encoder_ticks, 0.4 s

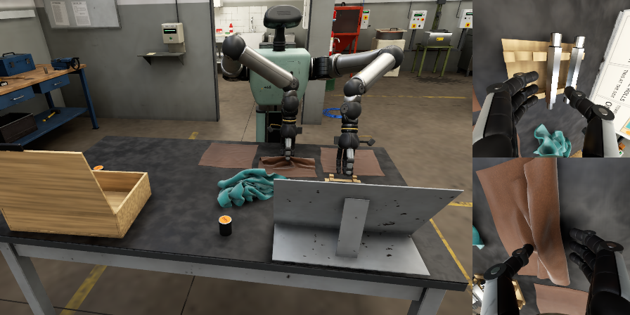R joints 118 -1 -119 112 -58 5 24, 454 32 39, 21 -1 -98, -98 8 -21, 59, tips 0 -39 145, 23 38 146, 0 38 147, -23 38 146. L joints 113 41 -121 99 -54 -6 -39, 665 235 79, 44 -5 -89, 89 -9 45, 42, tips 0 31 145, 23 -29 147, 0 -29 147, -23 -29 146. Torso joints 690. Base. Camera 1679 -106 666, -88 -7 -46, -6 100 -3
3393,2042,691,3317,1392,2106,2321,59,0,-39,145,23,38,146,0,38,147,-23,38,146,3333,2514,667,3172,1429,1980,1604,42,0,31,145,23,-29,147,0,-29,147,-23,-29,146,690,0,0,2048

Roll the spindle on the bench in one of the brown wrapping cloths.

3376,2040,675,3295,1401,2096,2302,60,0,-40,145,23,38,147,0,38,147,-23,37,147,3333,2514,667,3172,1429,1980,1604,42,0,31,145,23,-29,147,0,-29,147,-23,-29,146,690,0,0,2048
